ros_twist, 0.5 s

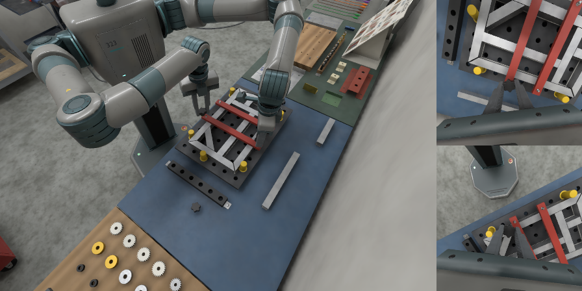R 424 111 135, -1 0 -100, 30 95 -1, 30. L 655 210 115, 0 0 -100, -71 71 0, 30. Base. Camera 913 -157 755, -44 30 -85, 60 80 -2

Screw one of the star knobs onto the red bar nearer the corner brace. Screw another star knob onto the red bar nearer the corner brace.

right_twist: {linear: {x: -0.006, y: 0.018, z: -0.028}, angular: {x: 0.00, y: 0.00, z: 0.00}}
right_gripper: {position: 0.019}
left_twist: {linear: {x: 0.000, y: -0.001, z: -0.001}, angular: {x: 0.00, y: 0.00, z: 0.00}}
left_gripper: {position: 0.019}
cmd_vel: {linear: {x: 0.000, y: 0.000}, angular: {z: 0.000}}
